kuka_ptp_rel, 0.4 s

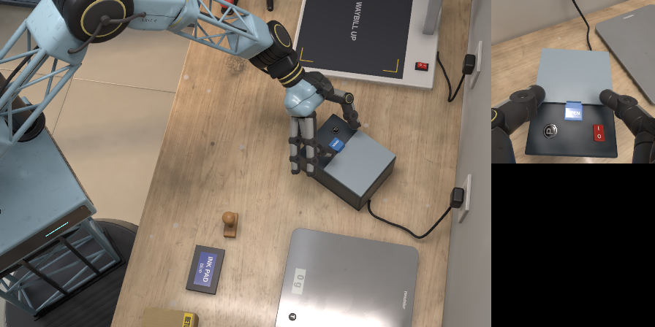R joints -92 54 -7 91 111 -43 39, 289 785 154, 71 20 -68, 27 -96 0, 69, tips 0 -48 176, 30 122 160, 0 45 178, -30 125 157. Torso joints 676. Camera 831 320 1582, -39 16 -91, 55 83 -9

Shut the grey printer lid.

PTP_REL {A1 -5.24, A2 -4.18, A3 -0.03, A4 3.62, A5 1.05, A6 -4.69, A7 2.09}
GRIP(101.7)
SET_thumb({thumb_x 0.0, thumb_y -12.8, thumb_z 0.1})
SET_middle({middle_x 0.0, middle_y 13.5, middle_z 0.1})
